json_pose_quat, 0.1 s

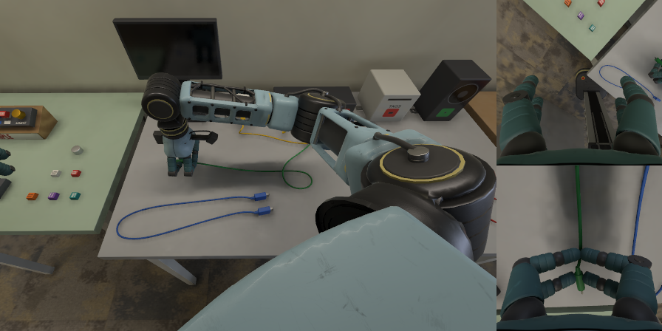R 475 -145 34, 0 0 -100, -74 67 0, 0, tips 19 -6 109, 19 8 109, -19 11 108, -19 -12 108. L 489 174 263, 0 0 -100, 0 -100 0, 112, tips 19 66 131, 19 -66 131, -19 -66 131, -19 66 131. Base. Head -40 55. Camera 109 -46 526, 44 -37 -82, -64 -77 0
{"right": {"position": [0.475, -0.145, 0.034], "rotation": [0.001, 0.404, -0.915, -0.001], "gripper": 0.000, "thumb": [0.019, -0.006, 0.109], "index": [0.019, 0.008, 0.109], "middle": [-0.019, 0.011, 0.108], "ring": [-0.019, -0.012, 0.108]}, "left": {"position": [0.489, 0.174, 0.263], "rotation": [0.000, 1.000, 0.000, -0.001], "gripper": 0.112, "thumb": [0.019, 0.066, 0.131], "index": [0.019, -0.066, 0.131], "middle": [-0.019, -0.066, 0.131], "ring": [-0.019, 0.066, 0.131]}, "base": [0.000, 0.000, 0.000], "head": [-0.697, 0.961]}

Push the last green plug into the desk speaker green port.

{"right": {"position": [0.462, -0.166, 0.038], "rotation": [0.001, 0.380, -0.925, -0.001], "thumb": [0.019, -0.004, 0.107], "index": [0.019, 0.004, 0.106], "middle": [-0.019, 0.008, 0.106], "ring": [-0.019, -0.008, 0.106]}}
